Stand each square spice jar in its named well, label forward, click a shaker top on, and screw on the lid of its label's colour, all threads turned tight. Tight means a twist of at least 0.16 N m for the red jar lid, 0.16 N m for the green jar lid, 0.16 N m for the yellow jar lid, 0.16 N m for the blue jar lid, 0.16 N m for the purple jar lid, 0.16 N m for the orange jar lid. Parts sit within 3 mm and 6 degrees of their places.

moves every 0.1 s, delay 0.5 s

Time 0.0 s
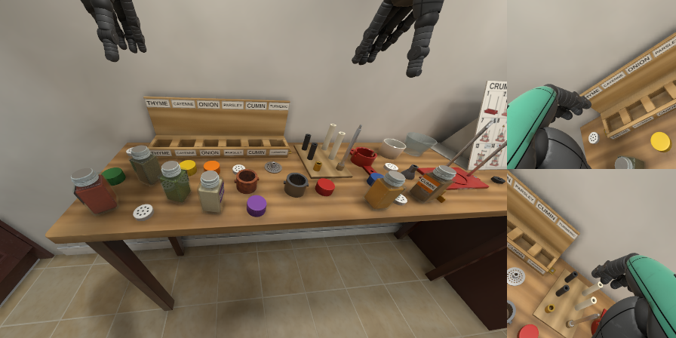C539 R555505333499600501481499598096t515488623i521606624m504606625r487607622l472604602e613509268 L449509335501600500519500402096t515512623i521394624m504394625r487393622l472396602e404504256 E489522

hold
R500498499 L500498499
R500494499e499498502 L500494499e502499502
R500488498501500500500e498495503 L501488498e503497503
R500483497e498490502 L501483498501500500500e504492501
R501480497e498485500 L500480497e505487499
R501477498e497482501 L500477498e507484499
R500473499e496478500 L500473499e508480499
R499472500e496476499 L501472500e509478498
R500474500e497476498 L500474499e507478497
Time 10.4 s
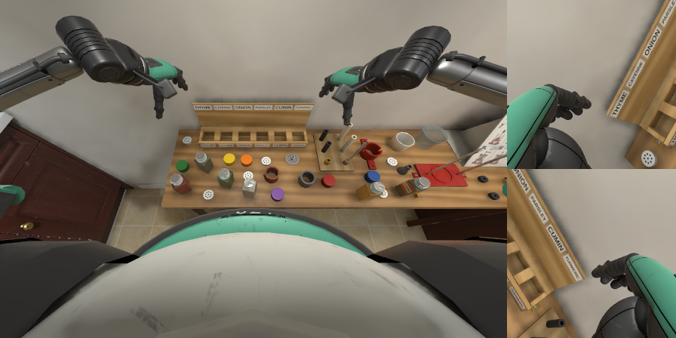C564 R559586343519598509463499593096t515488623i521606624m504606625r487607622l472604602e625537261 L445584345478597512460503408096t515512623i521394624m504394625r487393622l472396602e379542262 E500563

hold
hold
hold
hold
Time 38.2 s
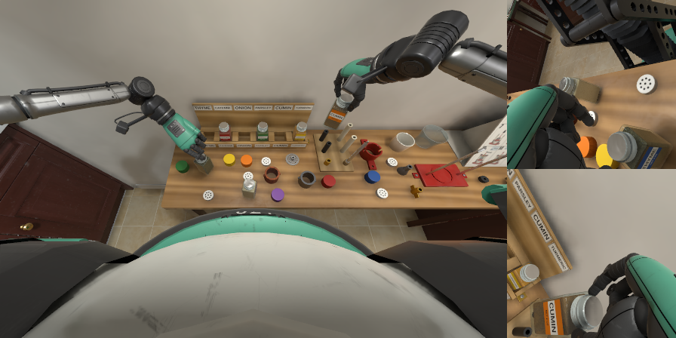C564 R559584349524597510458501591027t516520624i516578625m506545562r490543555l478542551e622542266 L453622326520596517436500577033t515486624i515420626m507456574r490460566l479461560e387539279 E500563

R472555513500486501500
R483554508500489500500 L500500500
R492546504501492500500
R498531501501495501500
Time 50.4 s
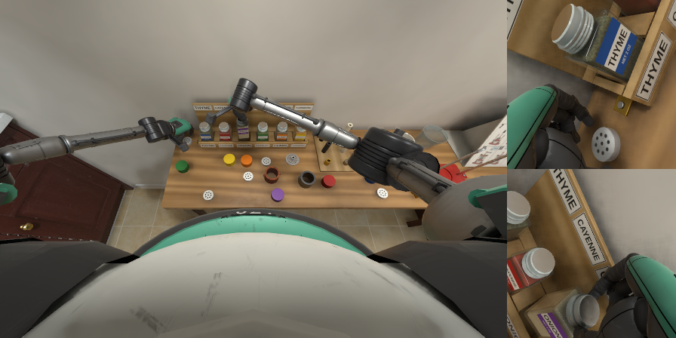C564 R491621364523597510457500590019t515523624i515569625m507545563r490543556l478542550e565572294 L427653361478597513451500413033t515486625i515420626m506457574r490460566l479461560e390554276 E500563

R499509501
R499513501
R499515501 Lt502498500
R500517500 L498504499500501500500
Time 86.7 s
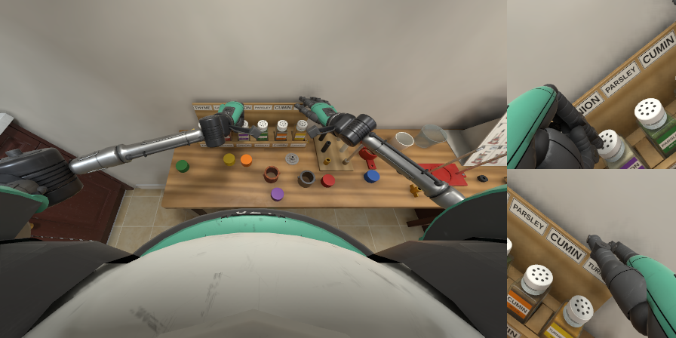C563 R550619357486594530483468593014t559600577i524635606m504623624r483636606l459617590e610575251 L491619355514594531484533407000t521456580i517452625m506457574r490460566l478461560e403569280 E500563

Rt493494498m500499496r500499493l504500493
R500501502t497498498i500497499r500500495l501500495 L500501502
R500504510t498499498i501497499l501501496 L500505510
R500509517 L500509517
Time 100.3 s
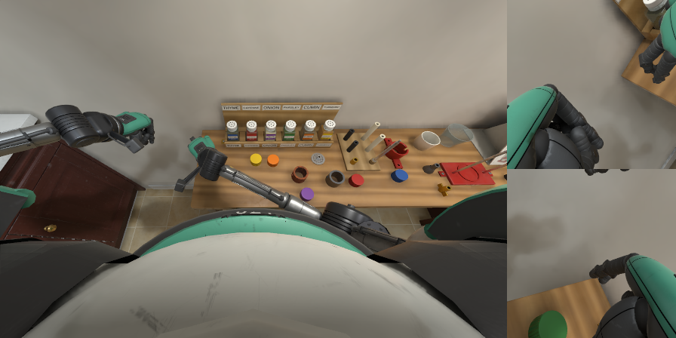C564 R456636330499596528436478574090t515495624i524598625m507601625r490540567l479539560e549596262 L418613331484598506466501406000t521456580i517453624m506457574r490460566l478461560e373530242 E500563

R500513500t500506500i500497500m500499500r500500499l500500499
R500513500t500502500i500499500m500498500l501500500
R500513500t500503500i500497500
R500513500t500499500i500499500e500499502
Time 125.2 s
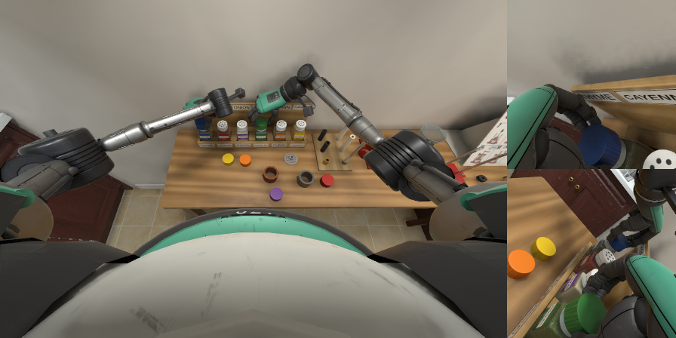C564 R509625363483598509403484481040t515518624i524572625m507574625r490543556l478542551e574573292 L451626363477597503569518430040t513484624i524428626m506428626r490457555l478458550e416568289 E500563

L500499499
hold
hold
hold
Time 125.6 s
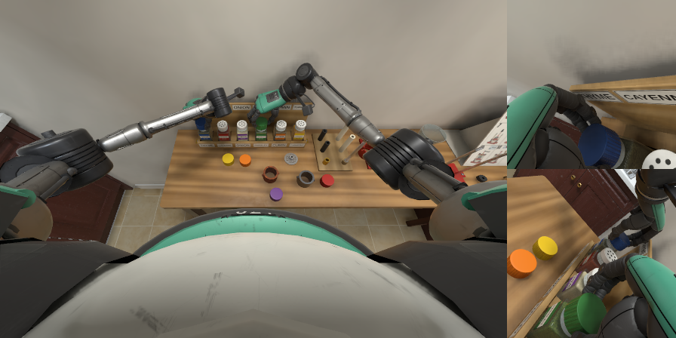C564 R509625363483598508403485481040t515518624i524572625m507574625r490543556l478542551e573573292 L451626363477597503569518430040t513484624i524428626m506428626r490457555l478458550e415568289 E500563

R500503500 L500503500
R500506500 L500506500
R500507499 L500507500
R500505499500503500500 L500505500500503500500
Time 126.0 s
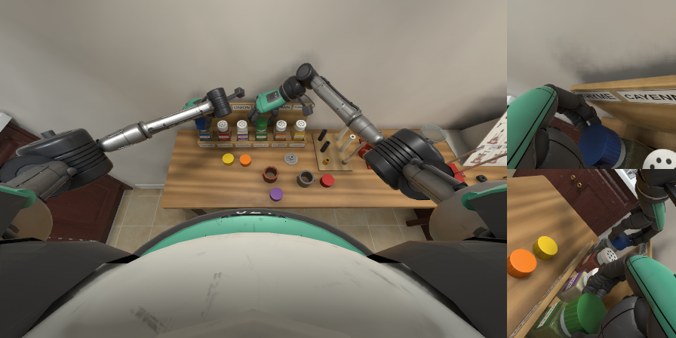C564 R509625363483598508403485481040t515518624i524572625m507574625r490543556l478542551e573573292 L451626363477597503569518430040t513484624i524428626m506428626r490457555l478458550e415568289 E500563

R500504499501516501500t501524494i499490498m499489497 L501502499500516501500
R500504499502530502500t502527493i498488497m499487496 L501502497500530502500t504475495i497513497m500511497e469490488
R500504499504540503500t503530492i498487497m499486496 L500502497500540503500t504473493i497515496m500512496
R499504499504545503500t504529493 L500502498500544503500t504470492i497516496m500514496
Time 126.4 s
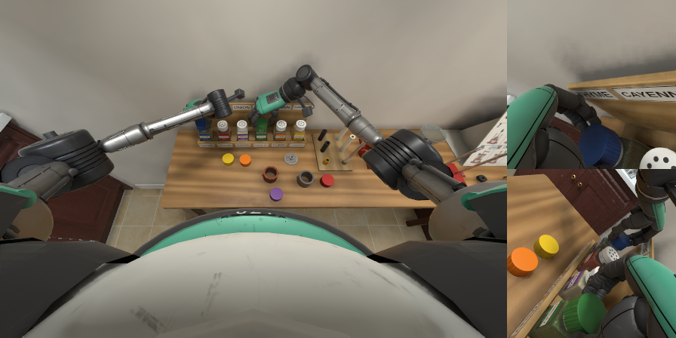C564 R509627363483598509403485481040t515517624i524572625m507574625r490543556l478542551e573573292 L451628363477597503569518430041t513484624i524428626m506428626r490457555l478458550e416569289 E500563

R498503499503545502500i498486497 L500502498500545502500
R497503500502544502500m500484495e493525468 L499502499499545501500e463475478
R497502502501544501500 L498502499499545500500
R498502503501547501500 L498503499499547500500
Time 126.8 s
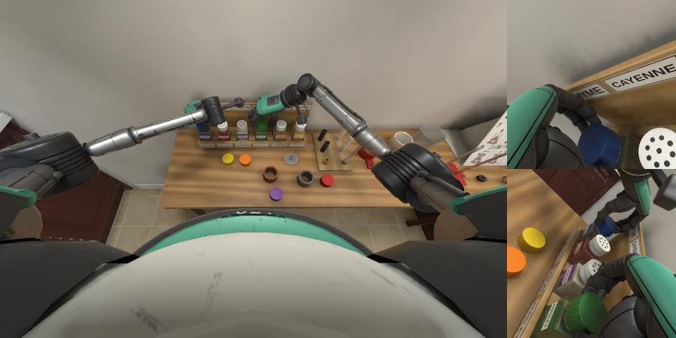C563 R509627364486598517403483515040t513519624i524572625m506574625r490543556l478542551e582579283 L452628363477597511541520411040t514483624i523428626m506428626r490457555l478458550e406565285 E500563

R500501504501549500500 L499503498499549500500e482468495
R500501503501542500500e458515488 L499502498499542499500
R501501503502530500500e477504500 L499502499500529499500
R502501503502520500500e489499506 L501502500500519499500
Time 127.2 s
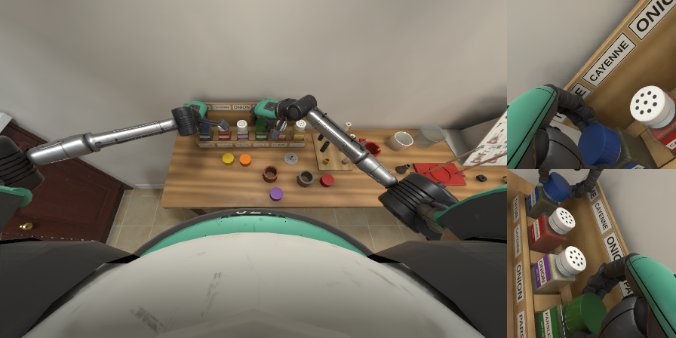C563 R509627364498597525429481568040t512518624i523572625m507574626r490543556l478542551e581588271 L452628362486596522482519404040t514483624i523428626m506428626r490457555l478458550e392556277 E500563

R502501502501516500500e491498507 L502502499500516500500
R502501502501515500500t506529493e492497508 L503502500500516499500
R501501502501515499500e492496510 L499501502500515500500
R501501503501516500500e491496510 L497501503500514501500e523468525
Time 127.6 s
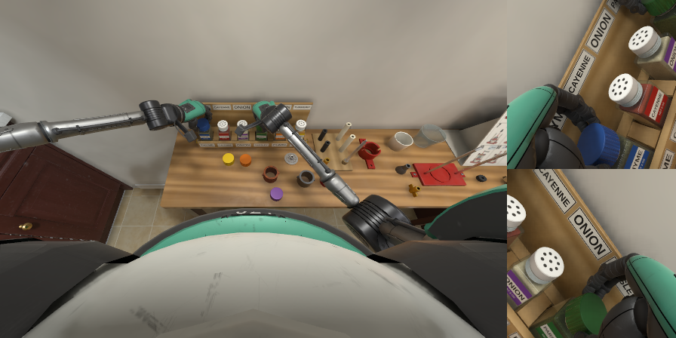C563 R509627364512597522476481595040t512518624i523572625m507574626r490543556l478542551e566594266 L452628362500597526434520428040t513483624i523428626m506428626r490457555l478458550e388544278 E500563

R502501503500517500500 L498500503500516500500e516487515
R502501503500524500500 L499500502500524500500t504474494i499514496m500512496e514498512
R502501504500532499500 L499500501500533500500t504472493i499515496m500513495e518504515
R502502504501537499500e463484521 L500500501499537500500t503470492i498516496e520512515
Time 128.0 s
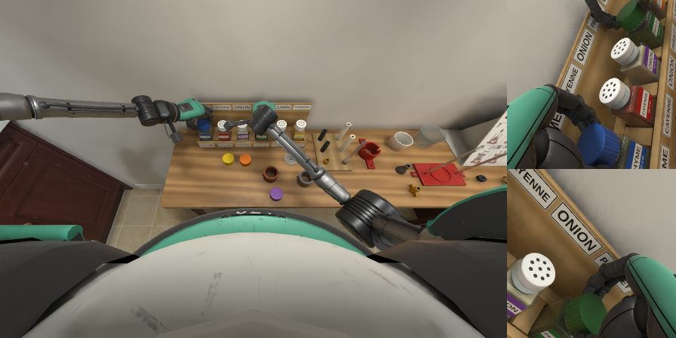C563 R509627364516597520493481598040t513518624i524572625m507574626r490543556l478542551e563594268 L453628361506596526421521442040t512483624i523428626m506428626r490457555l478458550e391534285 E500563

R503502504501539499500e469476531 L501500501499538500500e521522515
R505501504501537499500e473470533 L501500501499536500500e522527513
R505501503501524499500e481479522 L502500500500524500500
L502500500500510500500
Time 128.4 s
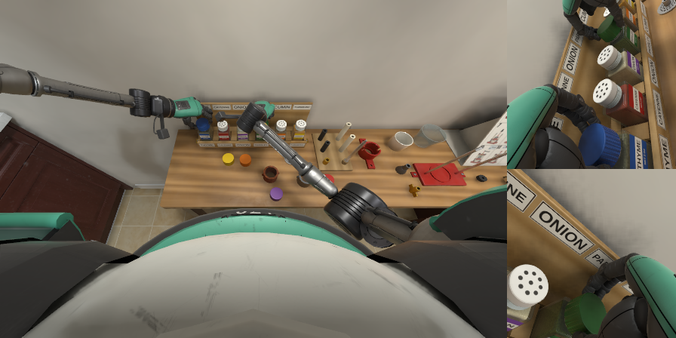C563 R509627364520597514521481596040t514518624i524572625m507574626r490543556l478542551e556592272 L452628362512596524408520466040t514483624i523428626m506428626r490457555l478458550e398525292 E500563

R505501501501502499500
Rt506530493
R504501501
hold
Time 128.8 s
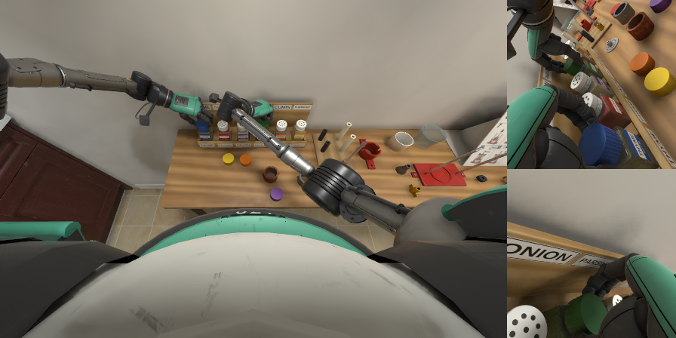C564 R510627365525597502566481572040t513518624i523571625m507574626r490543556l478542551e541582283 L452628361522597514403520516040t514483624i523428626m506428626r490457555l478458550e408534299 E500563

Rt504523495i499490497m499489496 Lt502477495i499512497m500510497
Rt501508499i500497499m500496499 Lt500492499i500504499m500503499
Rt499500500i500501500m500501500 Lt500501500i500499500m500499500
Rt500499500i500502500m500502500 Lt500501500i499498500
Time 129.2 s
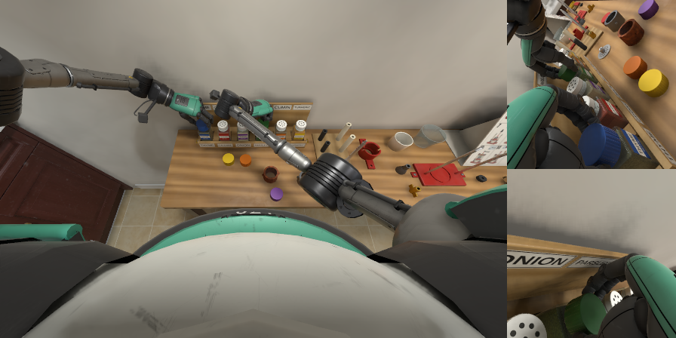C563 R510627365525597502568481571040t514517624i524571625m507573626r490543556l478542551e540581284 L452628361522597514404520518040t514483624i523428625m506428626r490457555l478458550e409534299 E500563

Rt500499500i499502500m500502500 Lt500501500i499498500m500498500
Rt500499500i500503500m500503500 Lt500501500i500497500m500497500
Rt500496500i500507500m500506500r500499501l500499501 Lt500504500i500494500m500493500r500501501l500501501
Rt501496500i500507500r500499502l501497503 Lt501504500i500493500m500493500r500501502l501503503
Rr500498506l500499504 Li500495500m500495499r500502506l500501504
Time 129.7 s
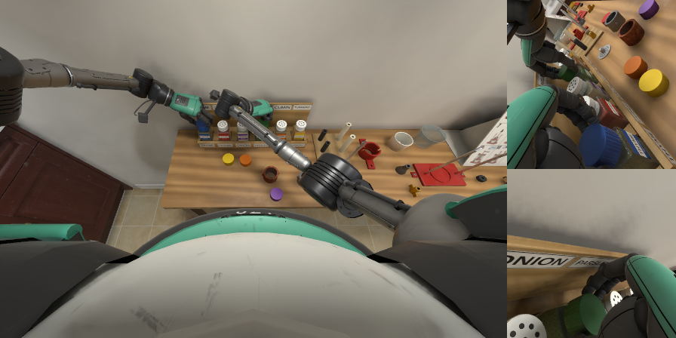C564 R510627365525597502568481571042t514516624i524572625m507574626r490543556l478542551e540582284 L452628361522597513404520518043t514485624i524428625m506428626r490457555l478458550e409534299 E500563

Rt501499500m499501499r500499504l501499503 Lt501499500r500501504l501501503
R500499499500498500500t501501500r500499507l501500506 L500499500500498500500t500497500r500502507l501500506
R497498497500490498500r500499505l501499504e515504500 L498499499501488499500t500497500r500501505e479499487
R495498495501479497500t500502500r500499504l500500504 L496498497502475498500r500501505e462500474
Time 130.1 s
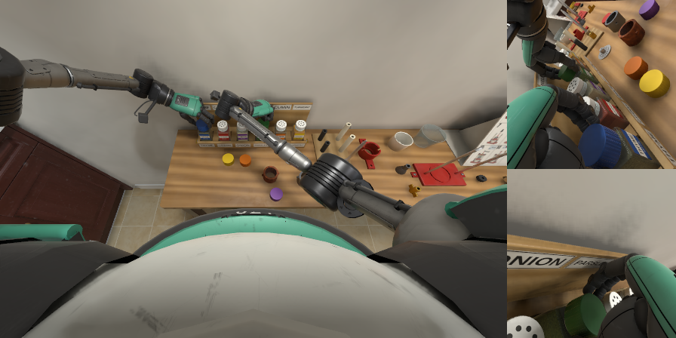C564 R510627365526597502568480571049t514512624i524576625m507578626r490543556l478542551e540582284 L452628361522597513404520518049t514488624i523424625m506424626r490457556l478459551e408534299 E500563

R496498493503465497500e550514490 L496497497502461498500l500500502e454499463
R499498492504454498500t500502500r500500501l500500501e567513485 L499495497502452498500
R502499493503446499500e576508481 L503496498502446498500
R504500495501443500500e577496483 L506499498502443498500
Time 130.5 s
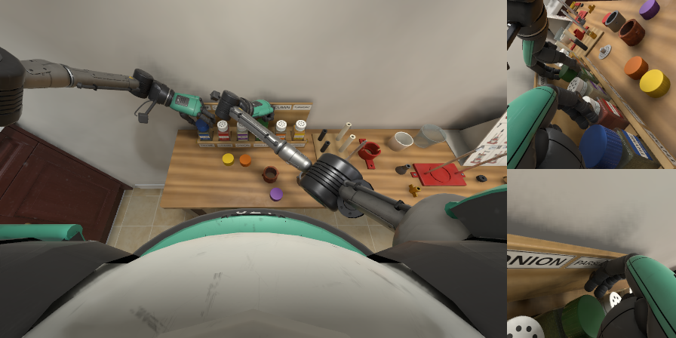C564 R510627365526597503566480572056t515509624i524581625m506581625r490541563l479539557e543582283 L452628361522597514403520516055t515489624i523419625m506419625r490460563l479461557e406534297 E500563

R504501497499441501500e573481493 L505501498502442498500
R503500499497442500500e564466505 L502500498503444497500
R503499500497452500500 L501500498503453498500
R503497501498462501500m500499500 L502500499503463499500
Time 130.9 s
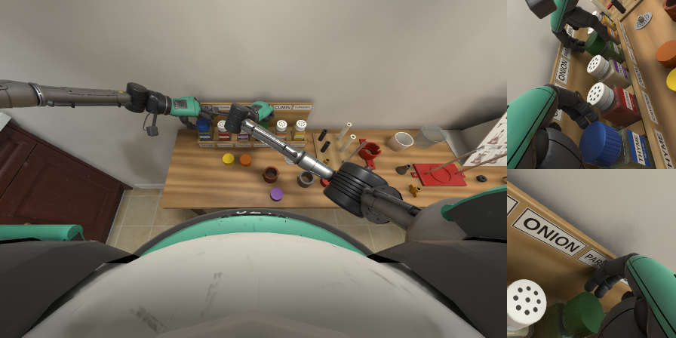C564 R509627364526595518529475592055t515511624i524581625m506581625r490540566l478539559e559586280 L451628361515596524407522471054t515488624i523419625m506419625r490460566l479461560e393533287 E500563

R502499501498468501500 L503501500502468500500e521516518
R502499502499470501500 L503501501501470500500
R503499503499473501500 L503501502500473500500
R504499504499476500500e501474517 L502501502499476500500e523510517
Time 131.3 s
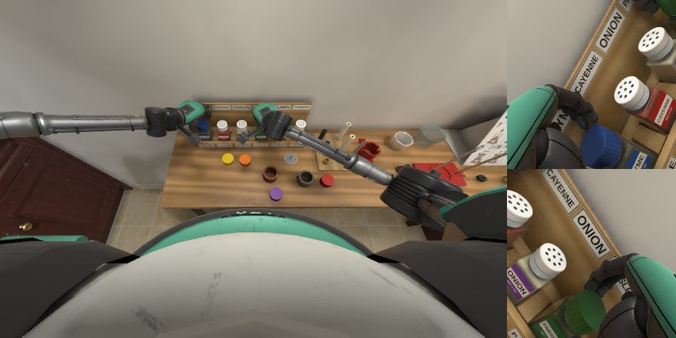C564 R509627363505595530446477581054t516512624i524581625m506582625r490540566l478539559e591576279 L452627361492595530463525411054t515488624i523419625m506419625r490460566l479461560e389543281 E500563

R503499504500478500500 L502501501498477500500
R500499502500477501500 L502500502498477500500
R500499503500473501500e482516503 L501501502497474499500
R499500502500466500500 L500501504497468498500
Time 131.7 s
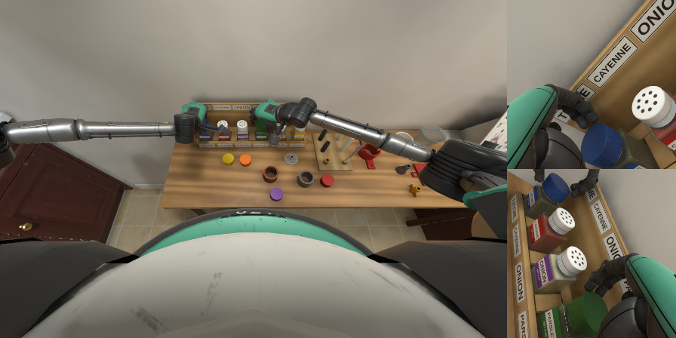C564 R509627362492596528416478549054t516512624i524581625m506581625r490540566l478539559e597562287 L452627361480594526505527404054t515488624i523419625m506419625r490460566l479461560e398549287 E500563

R498501501500469501500 L499501503498471498500e530509513
R498499501500483501500 L500501501499484500500
R499499501500495500500
L500500499
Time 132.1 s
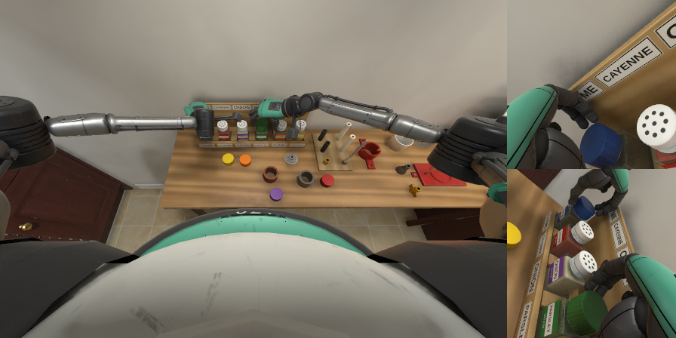C564 R510627363485596524405479524054t516512624i524581625m506581625r490540566l478539559e595560290 L452627361474595517532525409054t515488624i523419625m506419625r490460566l479461560e405552292 E500563

hold
hold
Rt499503500i500497500m500498500 Lt500497500i500503500m500502500
Rt499509500i500492500m500492500 Lt500491500i500508500m500508500
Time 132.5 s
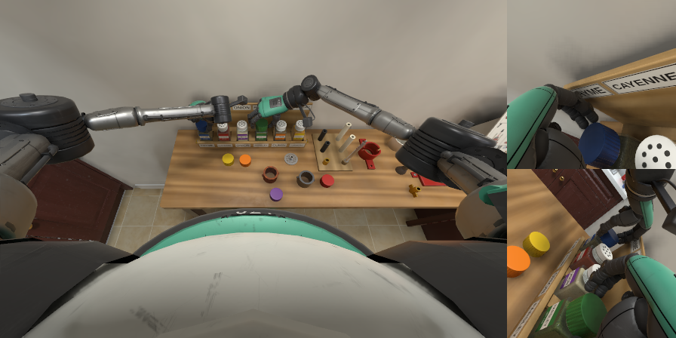C564 R509627363476596516403478488054t516512624i524581625m506581625r490540566l478539559e585565293 L452628362472596504563522425054t515488624i523419625m506419625r490460566l479461560e415555296 E500563

Rt500512500i500488500m500488500 Lt500488500i500512500m500512500
Rt500499500i500488500m500488500 Lt500489500i500512500m500512500
Rt500505499i500500499m500499499 Lt501495499i500501499m500501499
Rt501519497i499498499m500497498r500500497l500500498 Lt502482496i499504498m500505497r500500497l500500498
